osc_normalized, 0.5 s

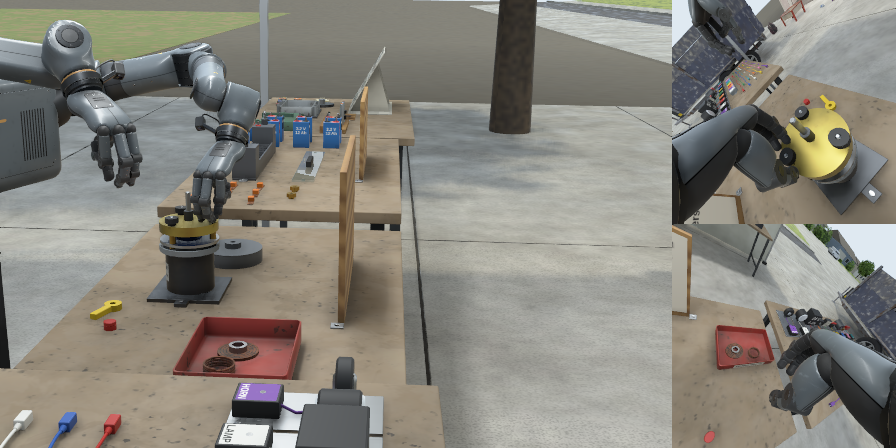R 604 -264 292, 1 1 -100, 93 -37 1, 33, tips 17 22 123, 26 71 124, 6 71 124, -13 40 67. L 595 19 165, 1 -1 -100, -11 99 -1, 35, tips 17 -21 123, 26 -73 125, 6 -73 125, -13 -40 67. Base. Camera 1489 -1343 591, -40 87 -27, 91 42 1

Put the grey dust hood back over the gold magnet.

[0.000, 0.000, 0.000, 0.000, 0.000, 0.000, 0.31, 0.000, 0.000, 0.000, 0.000, 0.000, 0.000, 0.000, 0.000, 0.000, 0.000, 0.000, 0.000, -0.109, 0.278, 0.203, 0.012, 0.003, 0.131, 0.00, 0.001, 0.016, 0.000, 0.003, -0.016, 0.000, 0.000, -0.017, 0.000, 0.000, 0.000, 0.000, 0.000, 0.000, 0.000]
